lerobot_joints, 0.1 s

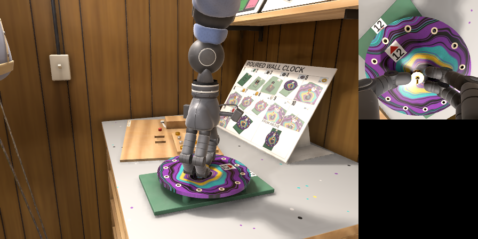R joints 97 43 -123 118 -63 -8 -66, 620 -240 45, 0 1 -100, -67 -74 -1, 24, tips 0 -24 159, 15 22 160, -15 22 160. Torso joints 767. Camera 384 -804 337, 29 92 -27, 95 -30 0
{"j1.pos": 96.8, "j2.pos": 43.5, "j3.pos": -122.5, "j4.pos": 118.2, "j5.pos": -62.7, "j6.pos": -8.4, "j7.pos": -66.3, "grip.pos": 16, "thumb_x.pos": 0.0, "thumb_y.pos": -24.3, "thumb_z.pos": 158.7, "index_x.pos": 15.2, "index_y.pos": 22.2, "index_z.pos": 160.4, "middle_x.pos": -15.2, "middle_y.pos": 22.1, "middle_z.pos": 160.3, "t1.pos": 766.7}

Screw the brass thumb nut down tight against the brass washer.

{"j1.pos": 97.8, "j2.pos": 43.0, "j3.pos": -124.0, "j4.pos": 118.4, "j5.pos": -61.5, "j6.pos": -8.4, "j7.pos": -88.9, "grip.pos": 16, "thumb_x.pos": 0.0, "thumb_y.pos": -23.7, "thumb_z.pos": 158.6, "index_x.pos": 15.2, "index_y.pos": 22.3, "index_z.pos": 160.3, "middle_x.pos": -15.2, "middle_y.pos": 21.8, "middle_z.pos": 160.1, "t1.pos": 767.1}
